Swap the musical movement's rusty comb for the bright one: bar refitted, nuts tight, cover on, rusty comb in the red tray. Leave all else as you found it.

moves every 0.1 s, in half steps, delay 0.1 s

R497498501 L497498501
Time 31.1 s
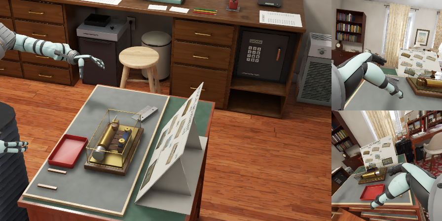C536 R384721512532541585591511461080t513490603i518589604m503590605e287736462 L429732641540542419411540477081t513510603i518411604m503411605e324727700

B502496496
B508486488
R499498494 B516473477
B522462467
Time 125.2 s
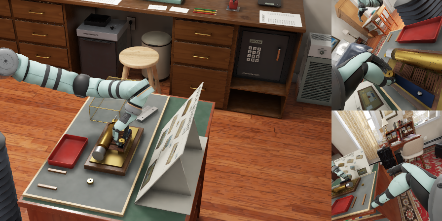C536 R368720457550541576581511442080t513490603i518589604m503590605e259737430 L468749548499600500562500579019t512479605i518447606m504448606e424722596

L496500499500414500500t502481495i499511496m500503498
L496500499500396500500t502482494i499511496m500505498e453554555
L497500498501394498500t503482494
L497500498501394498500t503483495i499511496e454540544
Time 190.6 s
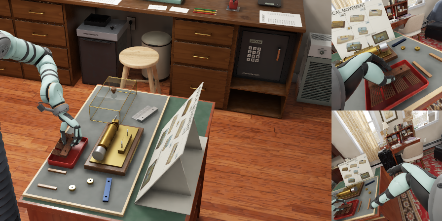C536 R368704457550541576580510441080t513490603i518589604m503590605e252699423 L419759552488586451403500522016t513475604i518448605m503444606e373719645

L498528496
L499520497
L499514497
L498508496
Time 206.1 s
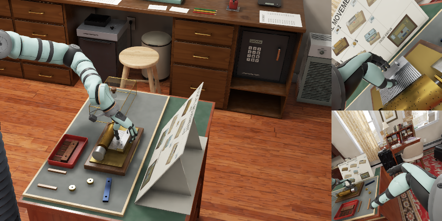C536 R368704457550541576580510441080t513490603i518589604m503590605e252699423 L471754557498600502402497522037t513485605i518437605m503436606e410703623

L498480496t500497500i500501500m500501500
L497458491501498498500t500491498i499505499m500503499
L488452463501496498500t500497500i500501500m500501500
L482458433500494500500t500491498i500506499m500504499
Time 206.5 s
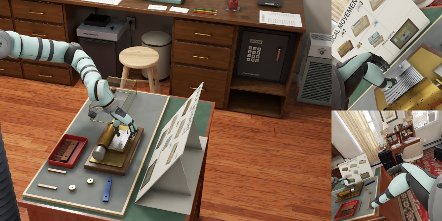C536 R368704457550541576580510441080t513490603i518589604m503590605e252699423 L470748555499600503402498521030t513481604i518439605m503438605e411701623

L479480409499492502500t500503501i500499501m500501500
L477502395500490500500
L475518394499488497500
L475530397498488499500t500502500
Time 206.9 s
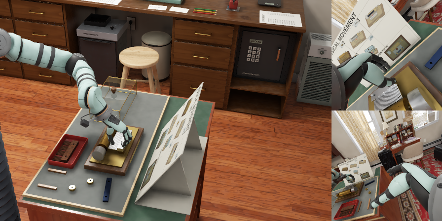C536 R368704457550541576580510441080t513490603i518589604m503590605e252699423 L466745535499600502401499514030t513481604i518439605m503439605e417705607

L476536400498488499500
L475540404499490497500
L479544416499492497500
L482544433497494498500
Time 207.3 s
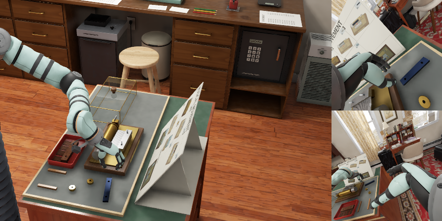C536 R368704457550541576580510441080t513490603i518589604m503590605e252699423 L462753513500600502400499506031t513482604i518439606m503439605e416713585

L487538455497496498500
L492532476498498499500
L495518489
hold
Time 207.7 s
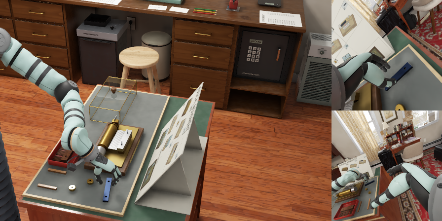C536 R368704456550541576580510441080t513490603i518589604m503590605e252699423 L460760505500600501400500503031t513482604i518439606m503439605e413716574

hold
hold
L498502499
L498504499
L498520499500498500500
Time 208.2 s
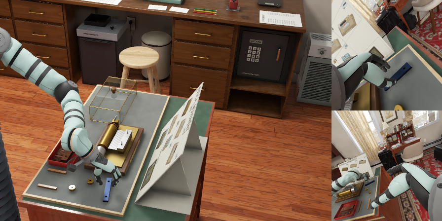C536 R368704457550541576580510441080t513490603i518589604m503590605e252699423 L460760505500600500400500503031t513482604i518439606m503439605e413716574

L496536499
L496536499
L497526501
L497512501
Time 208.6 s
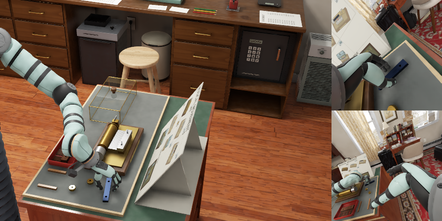C536 R368704457550541576580510441080t513490603i518589604m503590605e252699423 L460767505500600500400500502031t513482604i518439606m503439605e412718574

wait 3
Li500501499
Lt500497500i500504499m500502500
Lt500495500i500506500m500504500
Li500504500m500504500
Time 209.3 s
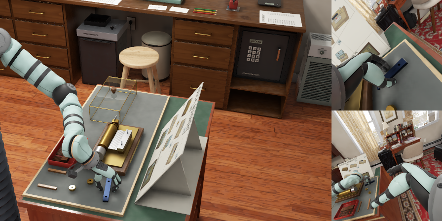C536 R368704457550541576580510441080t513490603i518589604m503590605e252699423 L460768505500600500400500502030t513482604i518439605m503439605e412719574

Li500504500m500505500
Lt500496500i500505500m500504500
Lt500496500m500504500
Lt500495500i500504500m500505500
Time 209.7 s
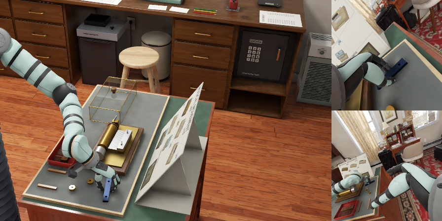C536 R368704457550541576580510441080t513490603i518589604m503590605e252699423 L460767505500600500400500502020t513478605i518446605m503445605e412719574

Lt500495500i500499500m500505500
Lt500494500m501500500
Lt500495498i500503499m500500499
L498504499t501490497i500507498m500502498
Lt501486495i500510497m500505498
hold
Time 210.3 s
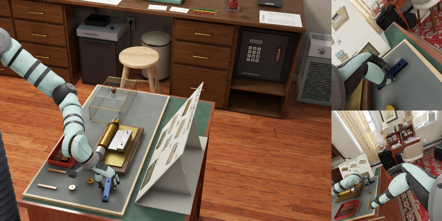C536 R368704457550541576580510441080t513490603i518589604m503590605e252699423 L460767505500600500400500502016t513476604i518448605m503447605e412719574

L498498499
L498490499
L498482496m500505498
L497476498
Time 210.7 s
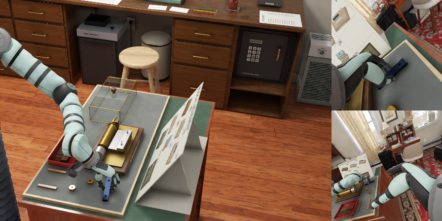C536 R368704457550541576580510441080t513490603i518589604m503590605e252699423 L460766505500600500400500502014t513475604i518448605m503447605e412718574

L496466499e516486523
L497464498
L497478498
L498492499
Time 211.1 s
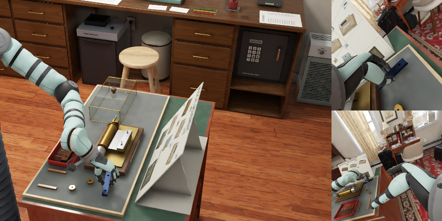C536 R368704457550541576580510441080t513490603i518589604m503590605e252699423 L460760505500600500400500502014t513475604i518448605m503448605e414716574

hold
hold
L498482503
L501462513500502500500
L504450534500506500500
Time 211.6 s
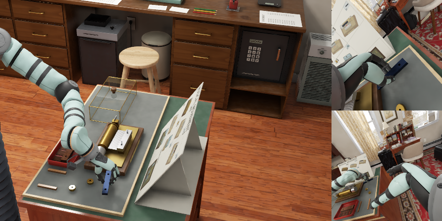C536 R368704456550541576580510441080t513490603i518589604m503590605e252699423 L460757505500600500400500502014t513475604i518448605m503448605e414716575

L508446556500508500500
L513450574500508500500
L515460585500510500500
L515468592502510501500e501464616
